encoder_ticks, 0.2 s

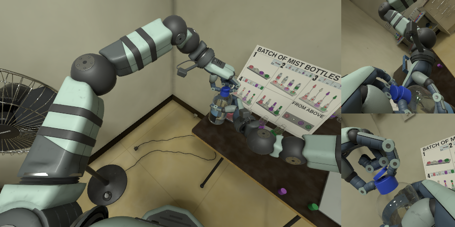R joints 119 42 31 127 -29 45 -2, 533 -64 241, 40 88 -26, 91 -42 0, 46, tips 12 9 104, 17 68 105, 3 68 105, -11 71 102. L joints 106 11 87 59 49 -53 -117, 528 -75 293, -6 -32 -95, 21 92 -32, 12, tips 14 -24 89, 14 -62 92, 5 -37 55, -8 -34 49. Torso joints 660. Base. Head 13 52. Camera 129 16 650, 60 14 -79, 22 -97 0
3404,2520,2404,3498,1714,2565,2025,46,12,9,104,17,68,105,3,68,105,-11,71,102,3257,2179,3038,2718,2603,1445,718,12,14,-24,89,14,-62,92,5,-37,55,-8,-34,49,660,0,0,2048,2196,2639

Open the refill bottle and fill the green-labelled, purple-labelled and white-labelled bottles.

3405,2520,2405,3499,1714,2566,2025,31,15,41,97,17,49,102,4,56,102,-10,66,101,3202,2216,3093,2745,2566,1453,724,0,16,-34,86,16,-49,86,5,-37,53,-8,-35,48,660,0,0,2048,2196,2639
